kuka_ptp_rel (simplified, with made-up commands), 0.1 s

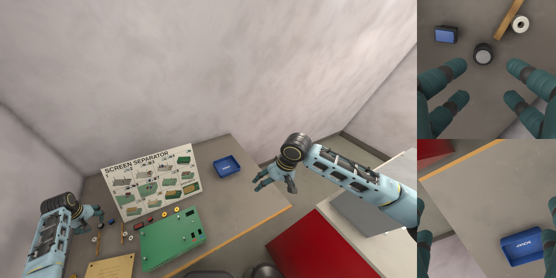R joints 47 61 -56 116 71 -94 -42, 418 -257 267, 0 0 -100, 0 100 0, 112, tips 19 -66 131, 19 66 131, -19 66 131, -19 -66 131. L joints -4 24 28 79 21 -84 -68, 344 537 62, 4 6 -100, -79 61 0, 36, tips 19 26 131, 19 -26 131, -19 -26 131, -19 26 131. Torso joints 929. Base. Head 0 43. Camera 135 0 785, 73 0 -68, 0 -100 0

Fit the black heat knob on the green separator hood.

R: PTP_REL {A1 -0.03, A2 0.08, A3 0.02, A4 0.11, A5 0.02, A6 0.02, A7 0.04}
L: PTP_REL {A1 -0.05, A2 0.00, A3 0.01, A4 0.04, A5 0.03, A6 0.02, A7 0.00}
L: GRIP(36.0)
